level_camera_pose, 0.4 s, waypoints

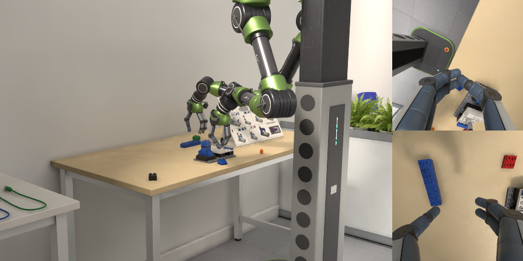R -3 431 2456, 2 100 -1, 74 -2 -68, 65, tips 0 -42 145, 12 40 146, -12 40 146. L 101 429 2064, 0 100 0, -92 0 38, 0, tips 0 6 144, 12 -3 146, -12 -3 146. Base. Camera 1310, 0 17 98, 100 0 0
R499608864502600499574498432065t500500500i500500500m500500500 L525607766500600500408500538000t500500500i500500500m500500500 B500500500

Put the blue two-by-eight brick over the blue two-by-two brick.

R490616879500600500576500435065 Li500502499m500502499
